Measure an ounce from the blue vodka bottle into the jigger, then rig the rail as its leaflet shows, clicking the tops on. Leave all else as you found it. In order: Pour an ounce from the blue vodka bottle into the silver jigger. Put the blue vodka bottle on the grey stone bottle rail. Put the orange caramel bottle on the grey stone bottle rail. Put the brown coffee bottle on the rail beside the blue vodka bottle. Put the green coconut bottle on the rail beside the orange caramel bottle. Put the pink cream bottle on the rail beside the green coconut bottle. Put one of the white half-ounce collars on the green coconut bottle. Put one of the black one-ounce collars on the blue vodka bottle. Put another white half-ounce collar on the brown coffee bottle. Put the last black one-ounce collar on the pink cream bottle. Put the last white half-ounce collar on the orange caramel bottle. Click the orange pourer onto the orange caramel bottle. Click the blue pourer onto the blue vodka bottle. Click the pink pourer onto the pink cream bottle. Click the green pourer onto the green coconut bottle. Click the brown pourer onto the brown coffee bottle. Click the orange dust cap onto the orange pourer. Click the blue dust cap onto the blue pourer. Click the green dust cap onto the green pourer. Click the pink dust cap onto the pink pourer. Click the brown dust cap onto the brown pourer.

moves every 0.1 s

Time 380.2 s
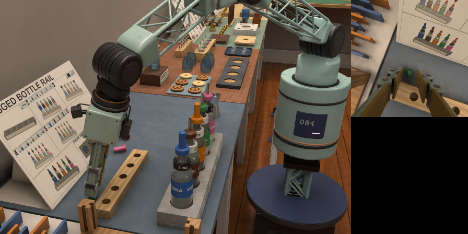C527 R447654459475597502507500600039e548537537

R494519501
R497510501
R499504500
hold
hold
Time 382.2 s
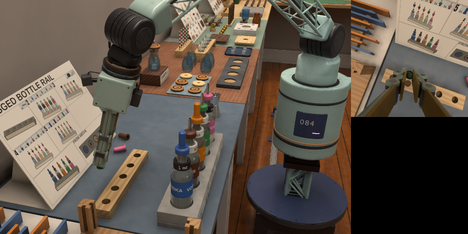C527 R454634465473596501507501600015e555519543

R535474520
R536476520
R537477520
R537477520
R537477521
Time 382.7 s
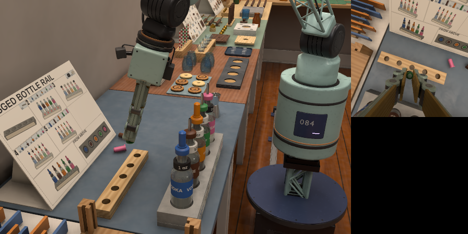C527 R472623475472596500506502600015e570496554

R537477521
R536478521
R536477520
R537478520
R537477520
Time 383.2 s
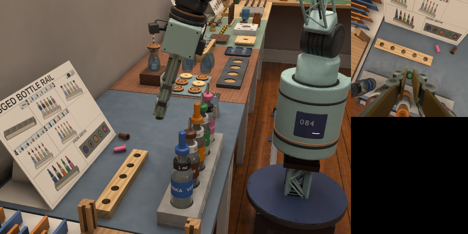C527 R493609487472596500507502600015e585478565

R536478521
R537477521
R537477520
R537478520
R535479520
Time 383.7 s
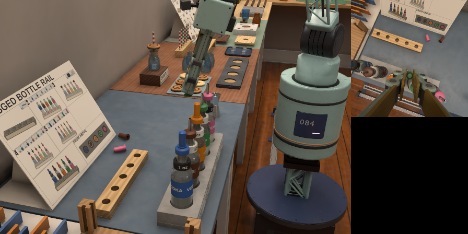C527 R510599497472596500507502600015e601465578

R533482518
R523493512
R513504506
R504507502
R501503500
